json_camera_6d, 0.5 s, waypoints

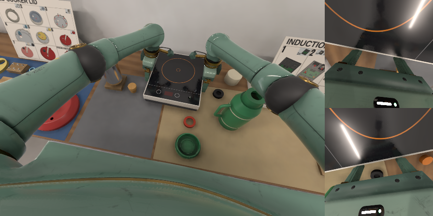R 210 -130 684, 2 48 88, 23 -86 46, 90. L -65 -188 713, -13 45 88, -23 85 -47, 90. Base. Camera 587, 0 -47 -88
{"right": {"position": [0.210, -0.130, 0.684], "rotation": [-0.972, -0.194, 0.133, 0.234, -0.857, 0.459], "gripper": 0.090}, "left": {"position": [-0.065, -0.188, 0.713], "rotation": [0.964, 0.267, 0.008, -0.232, 0.852, -0.468], "gripper": 0.090}, "base": [0.000, 0.000, 0.000]}

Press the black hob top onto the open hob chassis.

{"right": {"position": [0.195, -0.128, 0.690], "rotation": [-0.971, -0.206, 0.121, 0.239, -0.856, 0.459], "gripper": 0.090}, "left": {"position": [-0.050, -0.180, 0.717], "rotation": [0.968, 0.249, -0.022, -0.230, 0.854, -0.468], "gripper": 0.090}, "base": [0.000, 0.000, 0.001]}
